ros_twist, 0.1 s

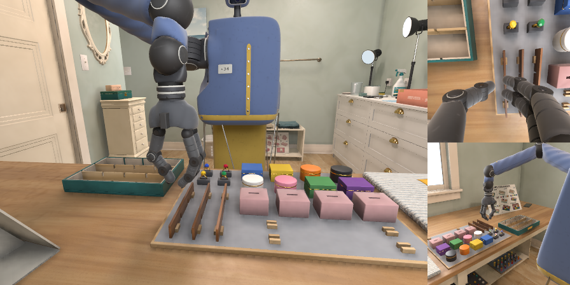R 762 -103 848, -1 0 -100, 10 100 0, 14, tips 0 -19 177, 15 17 178, -15 17 178. Base. Camera 1246 64 1059, -95 -16 -26, -15 99 -2

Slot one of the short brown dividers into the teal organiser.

twist: {linear: {x: 0.038, y: 0.046, z: -0.001}, angular: {x: 0.02, y: -0.01, z: 0.28}}
gripper: {position: 0.013}
thumb: {thumb_x: 0.000, thumb_y: 0.000, thumb_z: 0.000}
index: {index_x: 0.000, index_y: 0.000, index_z: 0.000}
middle: {middle_x: 0.000, middle_y: 0.000, middle_z: 0.000}
cmd_vel: {linear: {x: 0.000, y: 0.000}, angular: {z: 0.00}}
